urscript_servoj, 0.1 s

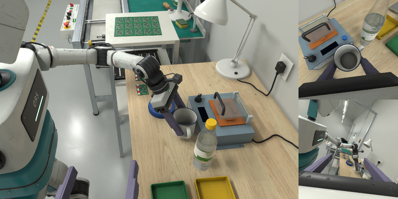R joints 3 49 37 119 -42 84 -54, 330 -239 1186, 19 98 -7, 96 -17 24, 128. L joints 68 27 -60 97 -125 83 31, 592 63 963, 47 -25 -85, -47 -88 0, 81. Torso joints 352. Camera 392 -528 1648, 9 73 -68, 99 -12 0
servoj([0.0558, 0.8621, 0.6429, 2.0833, -0.7368, 1.4688, -0.9426]) # right
rq_move(0) # right
servoj([1.1931, 0.4720, -1.0485, 1.6854, -2.1820, 1.4504, 0.5380]) # left
rq_move(94) # left
set_torso([0.352])

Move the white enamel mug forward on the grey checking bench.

servoj([0.0551, 0.8618, 0.6443, 2.0845, -0.7366, 1.4690, -0.9421]) # right
servoj([1.1886, 0.4807, -1.0473, 1.7146, -2.1842, 1.4596, 0.5545]) # left
rq_move(121) # left
